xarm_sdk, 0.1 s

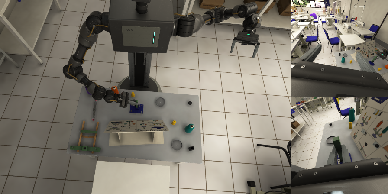R 378 -21 138, 5 91 -41, 100 -6 0, 15. L 223 594 578, 92 -33 -24, -37 -91 -19, 110. Base. Camera 871 -4 1388, -40 4 -92, -1 100 5
right.set_servo_cartesian([377.6, -21.3, 138.0, -179.8, -66.0, 86.7])
right.set_gripper_position(115)
left.set_servo_cartesian([223.0, 594.4, 577.9, -142.1, -72.4, -58.8])
left.set_gripper_position(850)
base.move(0.0, 0.0, 0.0)

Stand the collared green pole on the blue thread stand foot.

right.set_servo_cartesian([377.6, -21.2, 133.0, -179.9, -66.0, 86.7])
right.set_gripper_position(0)
left.set_servo_cartesian([222.7, 594.2, 578.1, -142.0, -72.4, -58.9])
